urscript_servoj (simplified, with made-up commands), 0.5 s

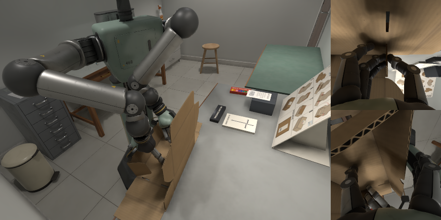R joints 100 35 -116 104 -67 23 -48, 439 -157 814, -30 14 -94, -87 -45 21, 126, tips 0 -78 144, 23 74 146, 0 74 147, -23 74 147. L joints 110 -20 -125 110 -78 -7 156, 446 14 817, 48 33 -81, -51 86 5, 0, tips 0 11 142, 23 -35 149, 0 -4 145, -23 -2 146. Torso joints 659. Base. Camera 938 -312 1388, -72 38 -58, 52 85 -9
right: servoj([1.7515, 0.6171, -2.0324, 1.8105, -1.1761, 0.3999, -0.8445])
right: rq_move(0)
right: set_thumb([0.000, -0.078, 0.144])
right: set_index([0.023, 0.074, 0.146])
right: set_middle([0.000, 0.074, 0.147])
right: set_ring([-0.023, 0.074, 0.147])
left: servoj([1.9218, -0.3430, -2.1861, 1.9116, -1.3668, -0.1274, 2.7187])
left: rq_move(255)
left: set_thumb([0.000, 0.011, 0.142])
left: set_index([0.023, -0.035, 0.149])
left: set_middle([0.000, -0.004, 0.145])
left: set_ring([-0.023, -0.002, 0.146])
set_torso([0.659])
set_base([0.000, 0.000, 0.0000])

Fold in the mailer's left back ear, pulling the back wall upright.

right: servoj([1.8233, 0.5919, -2.1011, 1.7860, -1.2230, 0.4798, -0.9977])
right: rq_move(2)
right: set_thumb([0.000, -0.071, 0.147])
left: servoj([1.9274, -0.2473, -2.1535, 1.8836, -1.3081, -0.0347, 2.5784])
left: set_thumb([0.000, -0.005, 0.134])
left: set_index([0.023, -0.052, 0.150])
left: set_middle([0.000, 0.007, 0.140])
left: set_ring([-0.023, 0.012, 0.139])
set_torso([0.657])
